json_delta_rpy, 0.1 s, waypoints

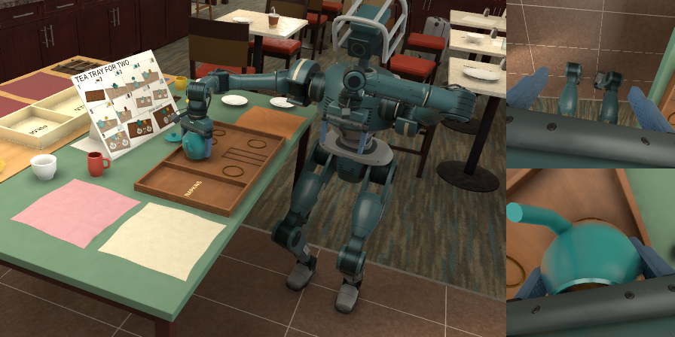R 471 -405 41, -1 0 -100, -14 -99 0, 97. L 408 84 189, 0 0 -100, 0 -100 0, 110. Base. Camera 1682 444 810, -77 -40 -49, -49 87 8

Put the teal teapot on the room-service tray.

{"right": {"position": {"x": 0.0, "y": 0.0, "z": -2.0}, "rotation": {"roll": 0.0, "pitch": -0.1, "yaw": 0.0}, "grip": 0.81}, "left": {"position": {"x": -0.2, "y": 0.1, "z": 0.1}}, "base": {"forward": 0.0, "left": -0.6, "turn_left": 0.0}}
